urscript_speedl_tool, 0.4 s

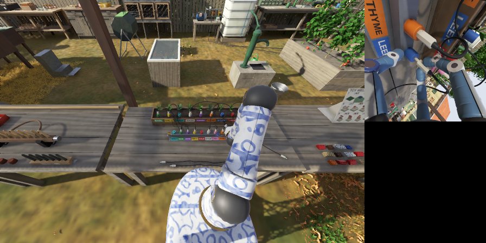R 362 740 525, 32 60 73, 25 -80 55, 35, tips 0 -52 147, 12 -3 141, -11 -4 141. Base. Head 0 51. Camera 825, 0 78 63, 100 0 0

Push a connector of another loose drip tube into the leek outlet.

speedl(in_tool([0.001, -0.018, 0.008, 0.00, 0.00, 0.00]), a=5)
rq_move(196)
set_thumb([0.000, 0.000, 0.000])
set_index([0.000, 0.000, 0.000])
set_middle([0.000, 0.000, 0.000])
set_base([0.000, 0.000, 0.000])
set_head([0.00, 0.00])
